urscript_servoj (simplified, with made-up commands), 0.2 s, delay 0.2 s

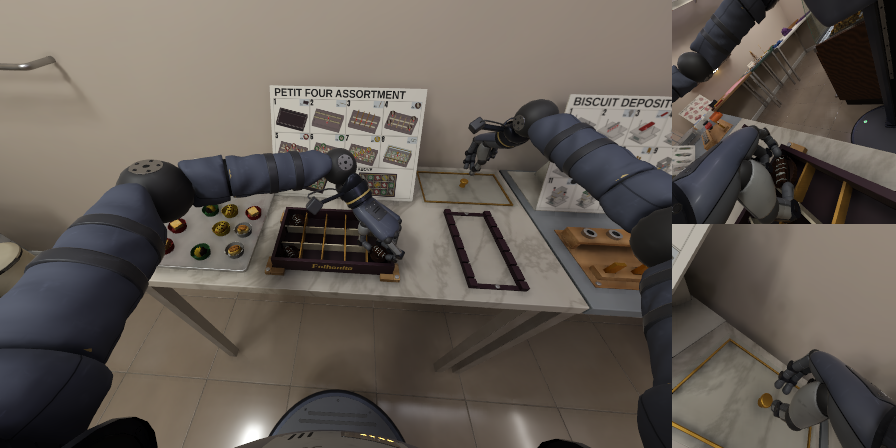R joints 84 42 -78 54 72 -57 16, 741 -377 76, 1 0 -100, 100 -3 1, 14, tips 15 32 124, 24 62 125, 7 61 125, -10 40 66, -21 39 59. L joints 86 14 -97 79 133 -64 -76, 448 -84 32, -10 -13 -99, 60 78 -16, 24, tips 17 -20 106, 16 -74 107, 6 -44 65, -10 -42 57, -22 -41 52. Torso joints 630. Base. Head 2 48. Camera 129 3 489, 67 3 -74, 4 -100 0
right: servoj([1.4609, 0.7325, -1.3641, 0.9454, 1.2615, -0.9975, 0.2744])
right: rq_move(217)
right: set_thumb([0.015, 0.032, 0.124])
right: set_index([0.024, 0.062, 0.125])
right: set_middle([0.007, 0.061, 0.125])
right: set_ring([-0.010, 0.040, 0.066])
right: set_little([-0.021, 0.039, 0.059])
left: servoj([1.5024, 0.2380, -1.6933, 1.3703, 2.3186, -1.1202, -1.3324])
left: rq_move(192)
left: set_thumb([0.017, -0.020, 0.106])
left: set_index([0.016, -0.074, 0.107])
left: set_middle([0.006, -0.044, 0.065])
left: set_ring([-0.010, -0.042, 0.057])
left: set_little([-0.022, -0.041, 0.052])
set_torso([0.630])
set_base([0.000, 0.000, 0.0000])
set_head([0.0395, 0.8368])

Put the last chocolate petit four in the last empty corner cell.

right: rq_move(218)
right: set_index([0.024, 0.062, 0.126])
left: servoj([1.5021, 0.2372, -1.6932, 1.3693, 2.3175, -1.1204, -1.3330])
left: rq_move(188)
left: set_thumb([0.016, -0.019, 0.106])
left: set_index([0.016, -0.075, 0.107])
left: set_ring([-0.011, -0.042, 0.057])
left: set_little([-0.021, -0.041, 0.052])
